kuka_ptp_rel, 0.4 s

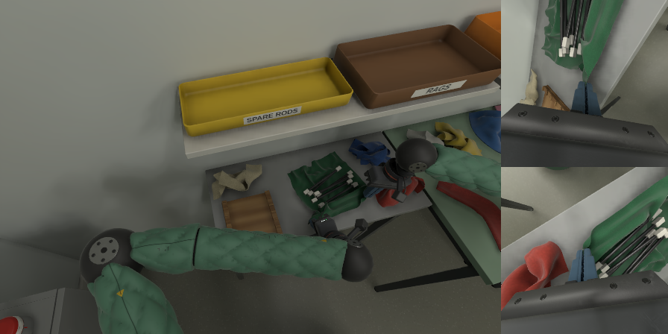R joints 78 57 -74 120 92 -88 -104, 662 -220 38, 0 19 -98, 23 95 19, 2. L joints 92 29 -98 135 46 -96 27, 605 -12 36, 66 1 -75, -74 -18 -65, 2. Torso joints 452. Base. Camera 417 211 748, 52 -9 -85, -21 -98 -3

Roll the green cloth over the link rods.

R: PTP_REL {A1 0.68, A2 -1.46, A3 -1.38, A4 1.68, A5 -2.18, A6 -2.99, A7 -2.69}
R: GRIP(1.6)
L: PTP_REL {A1 0.24, A2 1.27, A3 -2.12, A4 1.44, A5 -3.99, A6 0.71, A7 -2.20}
L: GRIP(5.9)
